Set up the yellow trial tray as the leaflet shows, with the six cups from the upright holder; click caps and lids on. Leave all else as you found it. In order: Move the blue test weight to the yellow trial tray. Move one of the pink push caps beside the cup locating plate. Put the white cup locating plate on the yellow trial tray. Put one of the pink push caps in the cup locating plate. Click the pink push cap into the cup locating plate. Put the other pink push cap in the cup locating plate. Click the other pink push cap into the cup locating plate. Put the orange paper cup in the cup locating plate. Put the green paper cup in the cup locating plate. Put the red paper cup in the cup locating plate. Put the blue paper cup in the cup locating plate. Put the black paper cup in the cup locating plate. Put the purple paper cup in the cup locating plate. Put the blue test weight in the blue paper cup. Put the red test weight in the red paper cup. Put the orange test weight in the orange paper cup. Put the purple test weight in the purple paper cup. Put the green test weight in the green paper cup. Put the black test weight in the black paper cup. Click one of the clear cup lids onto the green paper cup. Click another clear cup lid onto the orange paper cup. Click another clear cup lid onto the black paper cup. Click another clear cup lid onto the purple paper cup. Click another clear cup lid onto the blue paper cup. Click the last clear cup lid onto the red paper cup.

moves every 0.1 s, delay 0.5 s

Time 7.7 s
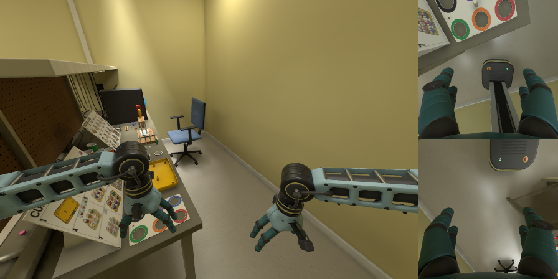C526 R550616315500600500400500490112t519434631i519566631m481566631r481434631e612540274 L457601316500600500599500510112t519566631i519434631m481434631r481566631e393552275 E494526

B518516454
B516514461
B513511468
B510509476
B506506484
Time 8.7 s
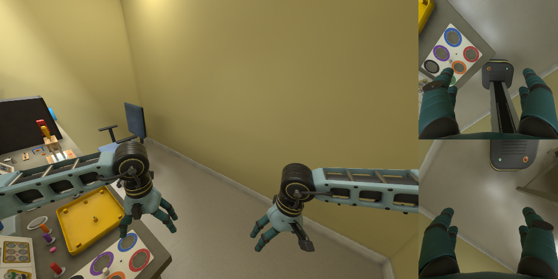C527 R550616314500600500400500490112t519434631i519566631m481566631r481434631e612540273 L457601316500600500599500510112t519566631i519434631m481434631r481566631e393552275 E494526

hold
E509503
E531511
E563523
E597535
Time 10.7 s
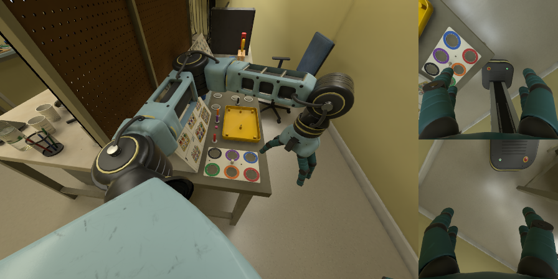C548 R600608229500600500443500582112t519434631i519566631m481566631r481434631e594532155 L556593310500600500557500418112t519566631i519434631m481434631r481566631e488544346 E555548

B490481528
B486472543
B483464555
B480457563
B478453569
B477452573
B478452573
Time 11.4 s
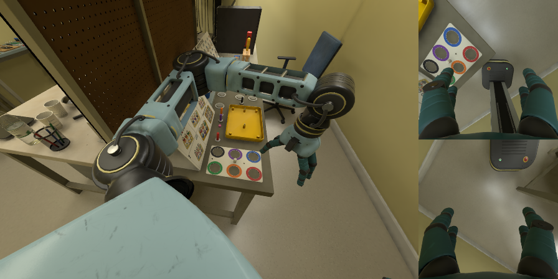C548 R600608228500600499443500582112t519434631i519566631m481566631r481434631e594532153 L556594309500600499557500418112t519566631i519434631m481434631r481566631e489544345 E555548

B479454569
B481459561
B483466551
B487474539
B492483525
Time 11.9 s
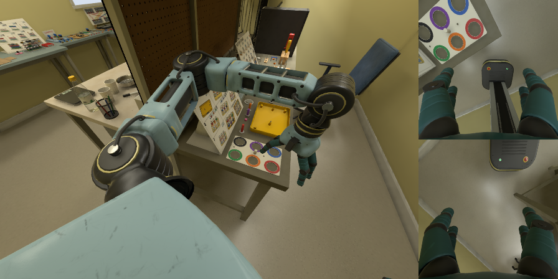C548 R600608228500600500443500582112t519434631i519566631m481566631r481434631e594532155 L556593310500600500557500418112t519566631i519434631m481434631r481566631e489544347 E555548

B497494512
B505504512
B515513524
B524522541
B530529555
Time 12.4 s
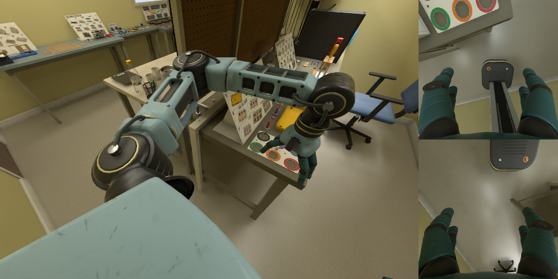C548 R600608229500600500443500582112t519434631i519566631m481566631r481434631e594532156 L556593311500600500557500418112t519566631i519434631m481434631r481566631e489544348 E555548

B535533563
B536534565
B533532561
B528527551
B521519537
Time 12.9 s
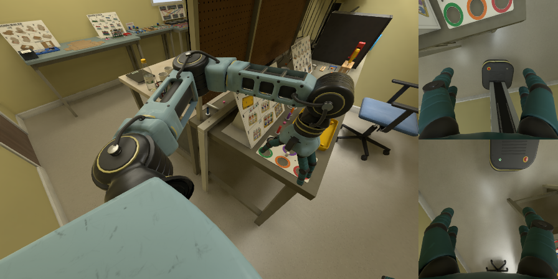C548 R600608230500600500443500582112t519434631i519566631m481566631r481434631e595532158 L556593311500600500557500418112t519566631i519434631m481434631r481566631e489544349 E555548

B511510520
hold
hold
hold
hold
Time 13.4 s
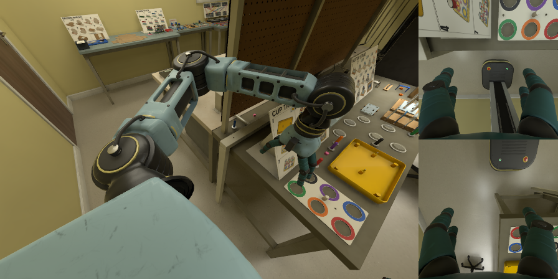C548 R600608228500600500443500582112t519434631i519566631m481566631r481434631e594532153 L555593309500600500557500418112t519566631i519434631m481434631r481566631e488544345 E555548

hold
hold
hold
hold
hold
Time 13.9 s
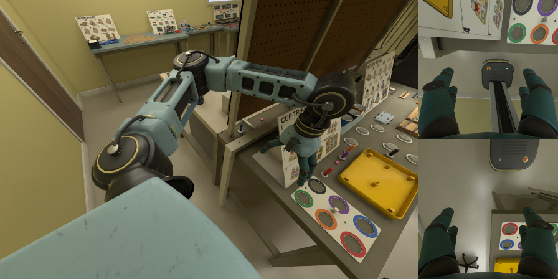C548 R600608229500600500443500582112t519434631i519566631m481566631r481434631e594532156 L556593310500600500557500418112t519566631i519434631m481434631r481566631e489544347 E555548

hold
L498501501500499500500t500499500i500501500m500501500r500499500
L492505503501496499500t500488500i500512500m500512500r500488500
L484511506502491497500
L476517511503486496500t500489500i500511500m500511500r500489500
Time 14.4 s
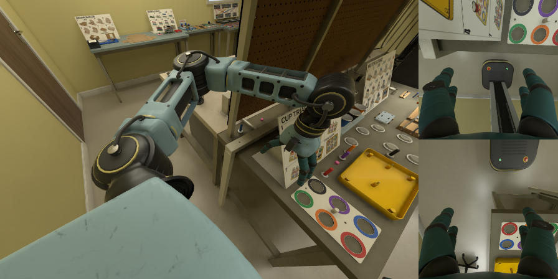C548 R600608228500600500443500582112t519434631i519566631m481566631r481434631e594532155 L556593310500600500557500418112t519566631i519434631m481434631r481566631e489544347 E555548

L470522515504482495500t500489500i500511500m500511500r500489500
L468524518504480496500t500489500i500511500m500511500r500489500
L469523520504480496500t500489500i500511500m500511500r500489500
L473521523504481497500t500489500i500510500m500511500r500489500
L477519526504481498500t500489500i500511500m500511500r500489500
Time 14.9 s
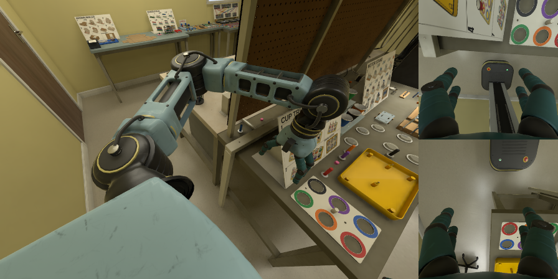C548 R600608228500600500443500582112t519434631i519566631m481566631r481434631e594532155 L553595311501600501561500421098t519557631i519442632m481442632r481558632e486545347 E555548

L482517531504481499500t500489500i500511500m500511500r500489500
L485515537504480499500t500488500i500511500m500511500r500488500
L490513542504479499500t500488500i500512500m500512500r500488500
L494510546503478499500t500494500i500512500m500512500r500488500
L500506548503478499500t500494499i500506499m500506499r500494499
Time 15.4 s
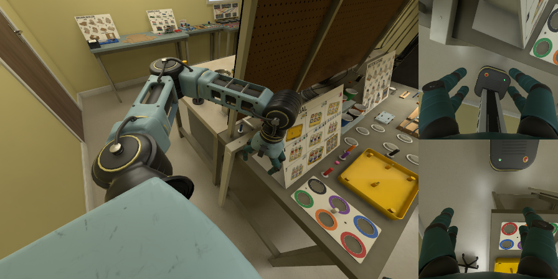C548 R600608228500600500443500582112t519434631i519566631m481566631r481434631e594532155 L540606321507599509583499444064t519539631i519459632m481459632r481541631e467550350 E555548

L505503548503478499500i500506499m500506499r500494499
L509500547503478500500t500495499i500506498m500506498r500494498e511497501
L512498544504478500500t500490497i500516495m500516495r500484495e516496502
L516497540504479500500t500497499i500505499m500505499r500495499e523496502
L518497537504479500500t500491498i500513496m500513496r500487496
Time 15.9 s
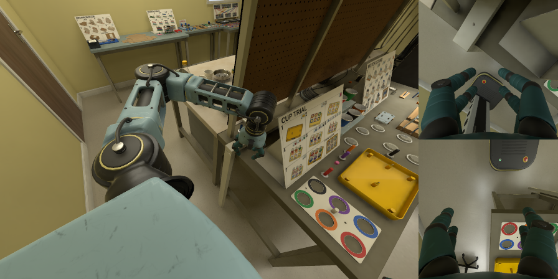C548 R600608228500600500443500582112t519434631i519566631m481566631r481434631e594532155 L536612336505599515595500470034t519523631i519474632m481474632r481526632e459553349 E555548

L519498533505478500500t500505502i500494503m500494503r500507503
L518500529505478500500
L516501525506479501500m500491503r500509503
L514503522506480501500
L512505520506480501500i500498500
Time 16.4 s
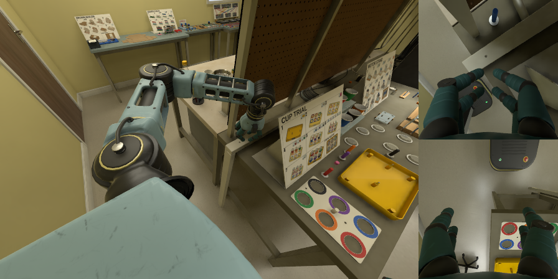C548 R600608228500600500443500582112t519434631i519566631m481566631r481434631e594532155 L539613357499598519600500503012t519514629i519487628m481487628r481513628e464552350 E555548

L509507519506480502500
L507509518506481503500
L506511517506482503500
L504510514506484503500
L502508510505488502500
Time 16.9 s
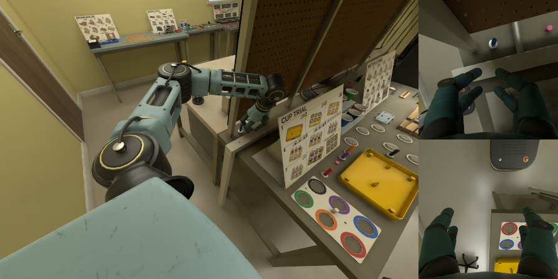C548 R600608228500600500443500582112t519434631i519566631m481566631r481434631e594532155 L546613370490597524594501535021t519519631i519481631m481481631r481519631e476552350 E555548

L501504505503493501500
hold
L500500499501499500500
L499499499
hold
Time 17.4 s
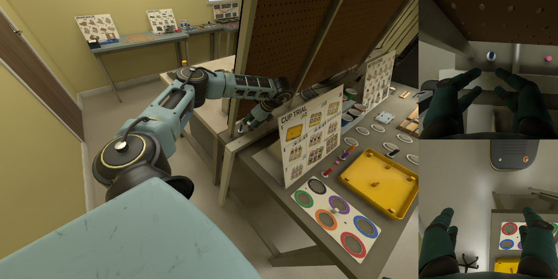C548 R600608228500600500443500582112t519434631i519566631m481566631r481434631e594532155 L549618379478594527579501561023t519519631i519480631m481481631r481519631e487555348 E555548

hold
hold
hold
hold
hold
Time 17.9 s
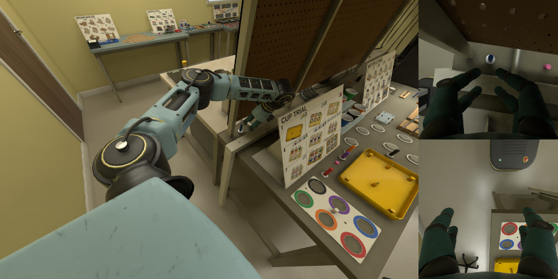C548 R600608228500600500443500582112t519434631i519566631m481566631r481434631e594532155 L550619380475593528575500566023t519519631i519480631m481481631r481519631e489555347 E555548

hold
hold
L499499499
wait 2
L496505505501502501500
L493512510502503502500
L491517513503505503500
L490518513504505503500
L491518511505505503500
L491517509505505503500
L494516506504504502500
L496514503502503501500
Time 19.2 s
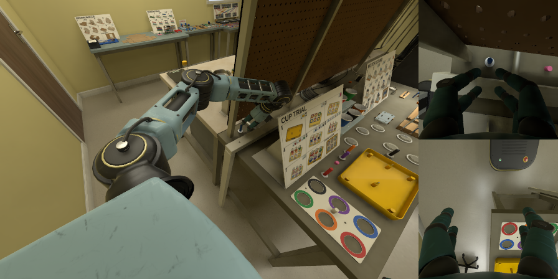C548 R600608228500600500443500582112t519434631i519566631m481566631r481434631e594532155 L548621383475592530577500564023t519519631i519480631m481481631r481519631e489556347 E555548

L497512501
L498510500
L499506499
hold
hold
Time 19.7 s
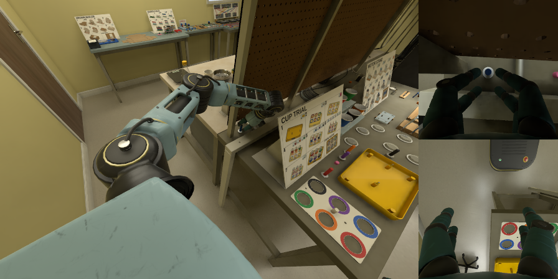C548 R600608228500600500443500582112t519434631i519566631m481566631r481434631e594532155 L545629387473589538581500558023t519519631i519480631m481481631r481519631e489559347 E555548

L499500499
hold
Lt500495500i500505500m500505500r500495500
L499498499
L500497498t500495500m500505500r500495500
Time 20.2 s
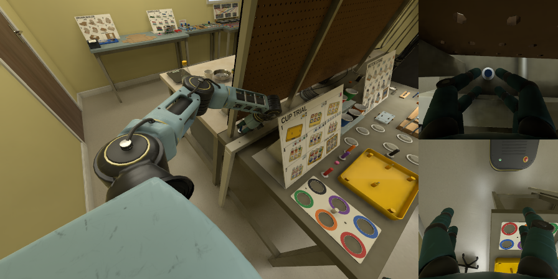C548 R600608228500600500443500582112t519434631i519566631m481566631r481434631e594532155 L545633388473588538582500557023t519519631i519480631m481481631r481519631e489561347 E555548

Lt500495500i500505500m500505500r500495500
Lt500495500i500505500m500505500r500495500
Lt500495500i500505500m500505500r500495500
L499498500t500501500i500499500m500505500r500495500
L499494500t500501499m500505500r500495500
L499488499i500500499m500505500r500495500
L501480498500501500500t500495498i500507497m500504498r500497498
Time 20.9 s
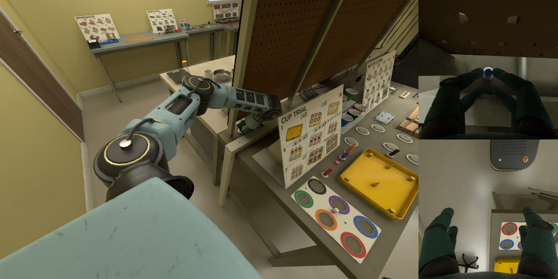C548 R600608228500600500443500582112t519434631i519566631m481566631r481434631e594532155 L545632387473588538582500557012t519513631i519485631m481486631r481514631e489560347 E555548

L503474496500502500500t500490497i500514495m500510495r500490495
L507472494499504500500t500487495i500520492m500516491r500484491
Re501501501 L510472492499506499500t500498502i500501502m500502501r500498501e502486500
L511473491499507499500t500500502i500499503r500498501
L510472491499508499500t500498502i500501502
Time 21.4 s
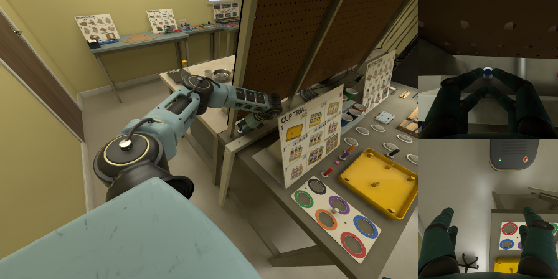C548 R600608228500600500443500582112t519434631i519566631m481566631r481434631e594532155 L545631387473589538582500557011t519513631i519485631m481493631r481507631e488560347 E555548

L508470489498510499500t500499499i500501499m500504498r500496498
L506468487498512499500t500493497i500510495m500512494r500488494
L503467485497514499500t500492496i500511495m500512494r500488494
L499469483497516500500t500496499i500505498m500507497r500493497
L493474481498517500500t500497499
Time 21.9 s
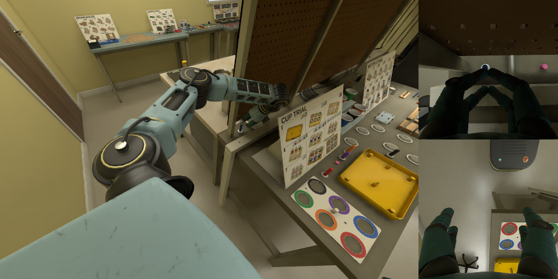C548 R600608228500600500443500582112t519434631i519566631m481566631r481434631e594532155 L548619385477589539586500552000t519507631i519492631m481493632r481507632e488554347 E555548

L487479478498518500500m500506497r500494497
L481484474498518500500
L477489470498518500500m500506497
L475495466499516500500t500497498i500504498
L475499463499514500500r500494497
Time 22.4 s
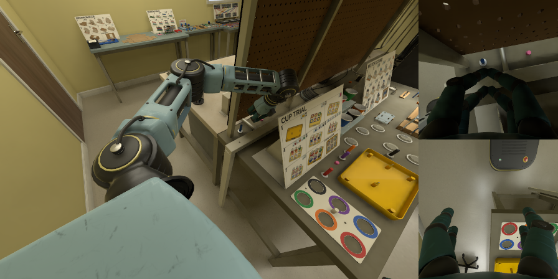C548 R600608228500600500443500582112t519434631i519566631m481566631r481434631e594532155 L551604379487591540595500532000t519505631i519493631m481494632r481506631e481548349 E555548

L479502461499512501500m500505497
L483504460499510501500t500498499r500495497
L488507456499508501500
L491509452499507500500r500495498
L497510448500506500500m500505498e512498501
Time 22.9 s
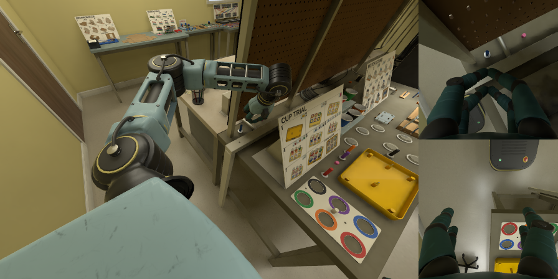C548 R600608228500600500443500582112t519434631i519566631m481566631r481434631e594532155 L544599368497591541600499508000t519506631i519493631m481494631r481506631e469547350 E555548

L502511446500505501500r500495498e525496501
L509511447500505501500e536494500
L515510450500504500500t500498499e543496498
L521509453500503500500i500503498r500496498
L526509455500503500500m500504498
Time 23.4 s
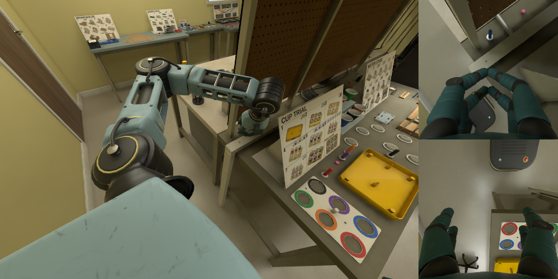C548 R600608228500600500443500582112t519434631i519566631m481566631r481434631e595532155 L537601349504591541600499492000t519506631i519493630m481494631r481506631e462549349 E555548

L532509456501502500500
L538508457501500499500
L541506460501498499500
L542505463501496499500
L543503466502494499500
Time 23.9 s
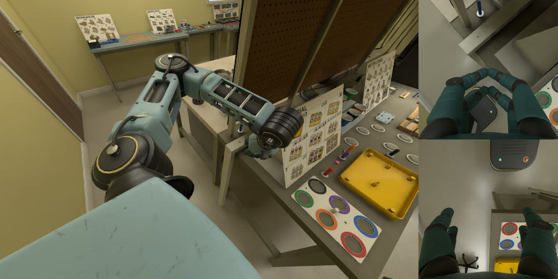C548 R600608228500600500443500582112t519434631i519566631m481566631r481434631e594532155 L542605327506591542599500485000t519506631i519493630m481494631r481506631e477546349 E555548

L543502469502493499500
L539500474502493499500e541495464
L532499479502493498500e531489468
L520499487501495498500
hold
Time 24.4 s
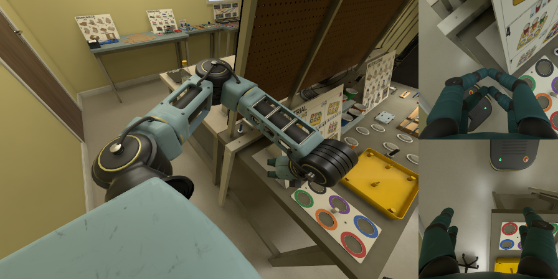C548 R600608228500600500443500582112t519434631i519566631m481566631r481434631e594532155 L558608309505590544599501486000t519506630i519493630m481494631r481506631e504548340 E555548

hold
hold
Lr500497498
L499499500
Lm500503498
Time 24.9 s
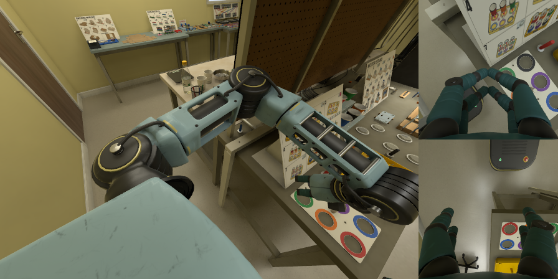C548 R600608229500600500443500582112t519434631i519566631m481566631r481434631e594532155 L574609298501588547600501497000t519506630i519493630m481494631r481506631e521546326 E555548

hold
hold
hold
hold
L499500501
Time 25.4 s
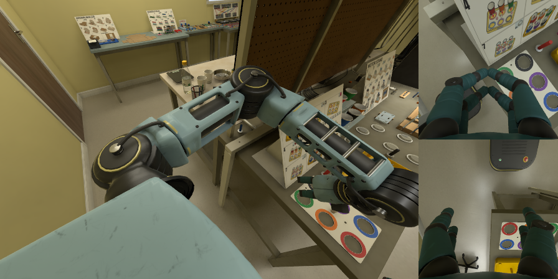C548 R600608228500600500443500582112t519434631i519566631m481566631r481434631e594532155 L575609298501588547600500497000t519506630i519493630m481494631r481507630e521546325 E555548

L499500502
hold
L498499501
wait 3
L488500508499503500500t500500499i500502499m500502499r500498499
L476501516498505500500t500506500i500495500m500494500r500506500
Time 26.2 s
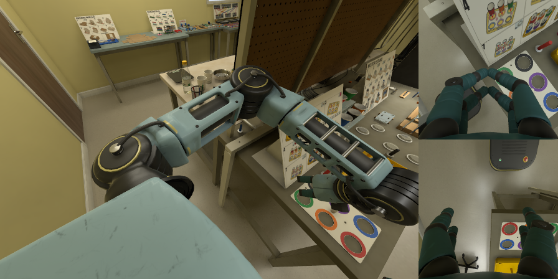C548 R600608228500600500443500582112t519434631i519566631m481566631r481434631e594532155 L575609298502588547600500497000t519506630i519493630m481493630r481507630e521546326 E555548

L462501526496507500500t500513501i500488501m500486501r500514501
L453499532496507501500t500514501i500487501m500484501r500516501
L450498533496506501500m500489501r500511501
L452497533496504501500t500504500m500495500r500505500
L455496533496501501500m500499500r500501500
L458494535497499502500t500499500m500501500
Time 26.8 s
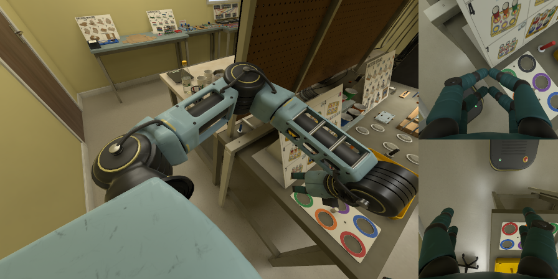C548 R600608229500600500443500582112t519434631i519566631m481566631r481434631e594532155 L568609303504589545600499492007t519512631i519489630m481488630r481511630e514545333 E555548

L462494537498498502500r500499500
L467494538498497502500i500501500e447499511
L473494541498496501500m500501500
L478495543498495501500r500499500
L484494547499495501500
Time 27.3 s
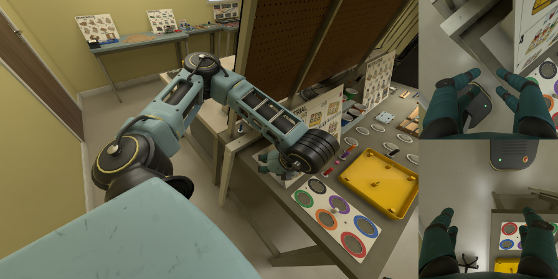C548 R600608228500600500443500582112t519434631i519566631m481566631r481434631e594532155 L550608316507592539599499486025t519521631i519479631m481478631r481522631e494545345 E555548

L490494550499494501500m500501500r500499500
L496494551499493500500
L501495549500493500500
L507496545501492500500
L511497542501491500500
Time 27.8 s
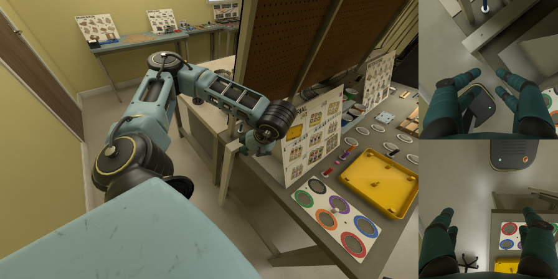C548 R600608228500600500443500582112t519434631i519566631m481566631r481434631e594532155 L538605334504593536600500491024t519520631i519480631m481479631r481521631e471545350 E555548

L516499539501489500500
L519501537501488500500
L521503534502485500500e531497500
L521506532503483500500e535496498
L519510527503482500500
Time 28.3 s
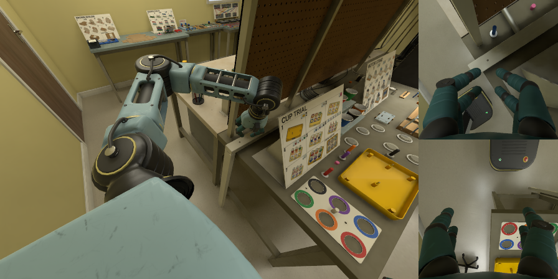C548 R600608228500600500443500582112t519434631i519566631m481566631r481434631e595532155 L538603356499594534600500501024t519520631i519480631m481480631r481520631e463547349 E555548

L516514524504482500500
L511519521504482500500
L506524519504482500500
L501527517504483500500
L497527515504485501500
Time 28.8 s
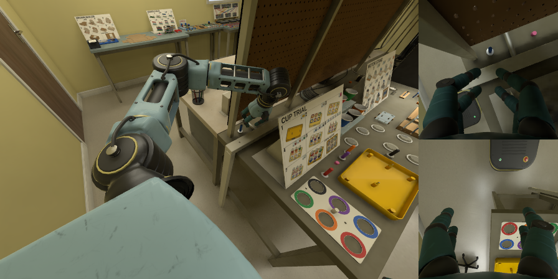C548 R600608228500600500443500582112t519434631i519566631m481566631r481434631e594532155 L546605372491593534597501523024t519520631i519480631m481480631r481520631e473546349 E555548

L495525512503488501500
L494521510502491501500
L495513506502495500500
hold
hold
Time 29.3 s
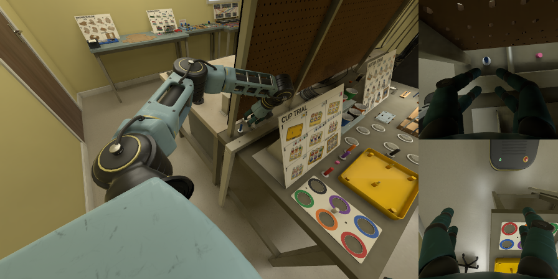C548 R600607228500600500443500582112t519434631i519566631m481566631r481434631e594532154 L549614381480592534587501549024t519520631i519480631m481480631r481520631e485549348 E555548

L499500499
hold
hold
hold
hold
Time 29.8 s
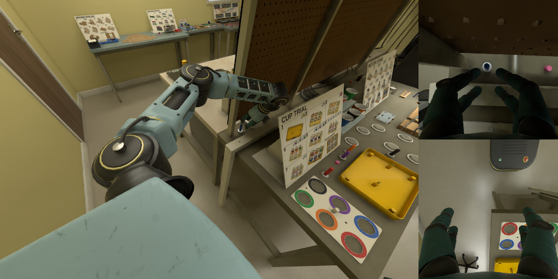C548 R600607228500600500443500582112t519434631i519566631m481566631r481434631e594532154 L547621385476591535582500557024t519520631i519480631m481480631r481520631e488553347 E555548

hold
L500499498
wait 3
L499499499
hold
L498500499
L496505502501499501500
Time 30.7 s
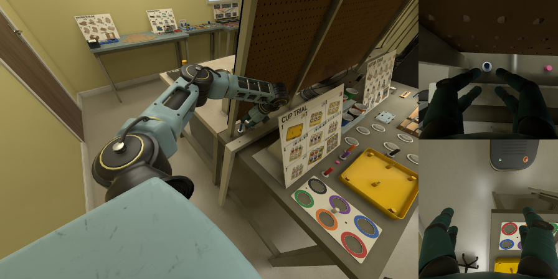C548 R600607228500600500443500582112t519434631i519566631m481566631r481434631e594532154 L548621385476591535582500557024t519520631i519480631m481480631r481520631e488553347 E555548

L493511504
L493516506502500502500
L493517505503500502500
L495517504
L496515501502500501500
L498513500
L499510500
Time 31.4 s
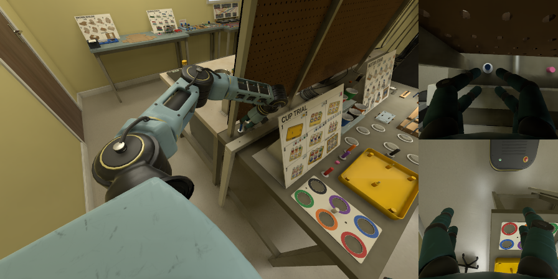C548 R600607228500600500443500582112t519434631i519566631m481566631r481434631e594532155 L546624385475590535582500558024t519520631i519480631m481480631r481520631e489553347 E555548

L499507500
hold
L499500499
hold
hold
